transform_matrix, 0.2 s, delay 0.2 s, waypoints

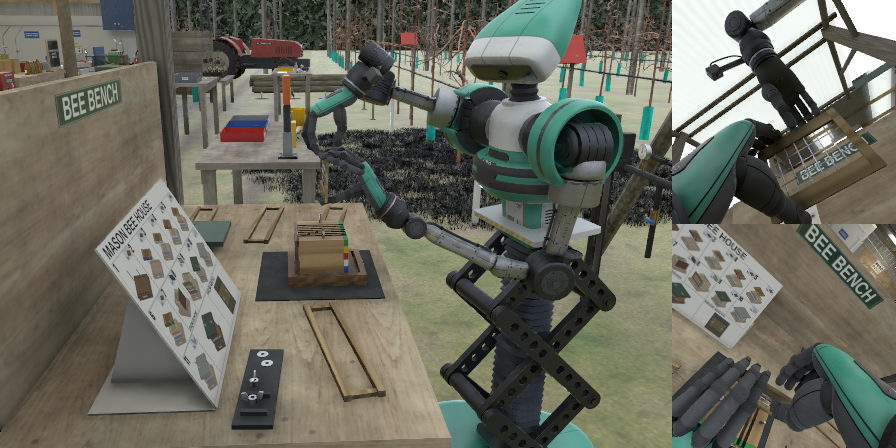R 533 -6 300, 3 -3 -100, 98 -21 4, 20, tips 15 30 124, 21 64 125, 4 66 125, -12 66 121, -28 68 109. L 544 30 247, 94 -34 0, 1 0 -100, 91, tips 15 10 124, 21 -97 126, 4 -94 126, -13 -96 122, -27 -95 107. Base. Camera 912 1262 547, -29 -91 -30, -95 30 0
right matrix: 0.214 0.976 0.031 0.533 0.976 -0.213 -0.032 -0.006 -0.025 0.037 -0.999 0.300; gripper: 0.020; thumb: 0.015 0.030 0.124; index: 0.021 0.064 0.125; middle: 0.004 0.066 0.125; ring: -0.012 0.066 0.121; little: -0.028 0.068 0.109
left matrix: -0.340 0.005 0.940 0.544 -0.940 0.003 -0.340 0.030 -0.004 -1.000 0.004 0.247; gripper: 0.091; thumb: 0.015 0.010 0.124; index: 0.021 -0.097 0.126; middle: 0.004 -0.094 0.126; ring: -0.013 -0.096 0.122; little: -0.027 -0.095 0.107
base: 0.000 0.000 0.000

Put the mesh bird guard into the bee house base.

right matrix: 0.208 0.978 0.030 0.533 0.978 -0.207 -0.033 -0.006 -0.026 0.036 -0.999 0.290; gripper: 0.019; thumb: 0.015 0.029 0.125; middle: 0.004 0.064 0.125; ring: -0.012 0.067 0.121
left matrix: -0.339 -0.005 0.941 0.544 -0.941 0.003 -0.339 0.031 -0.001 -1.000 -0.006 0.246; gripper: 0.077; thumb: 0.015 -0.004 0.127; index: 0.021 -0.088 0.127; middle: 0.004 -0.092 0.125; ring: -0.012 -0.095 0.122; little: -0.028 -0.096 0.107
